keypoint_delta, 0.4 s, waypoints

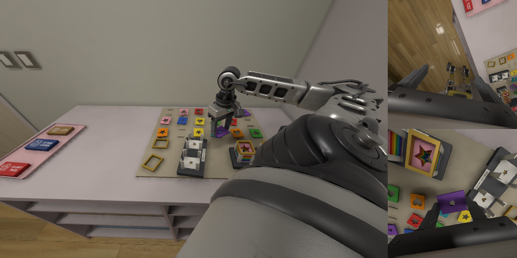R 110 346 407, 1 100 1, -85 1 -53, 61. L -470 -25 41, 0 100 0, 64 0 77, 110. Base. Head -50 40. Camera 1315, 0 64 76, 100 0 0

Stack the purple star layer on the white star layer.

R427491435508500465493500533 L500500500 B500500500
